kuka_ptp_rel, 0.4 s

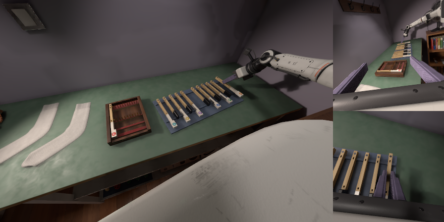R joints 72 83 -87 63 -68 44 -29, 517 -669 61, 57 0 -82, 0 -100 0, 11. L joints 5 51 26 92 -49 92 -72, 420 336 261, 30 -95 -12, -95 -28 -13, 128. Torso joints 334. Base. Head -27 50. Camera 139 -35 499, 57 -29 -77, -45 -89 0

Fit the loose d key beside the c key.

R: PTP_REL {A1 4.34, A2 3.90, A3 3.59, A4 15.30, A5 -14.20, A6 4.78, A7 18.03}
R: GRIP(0.1)
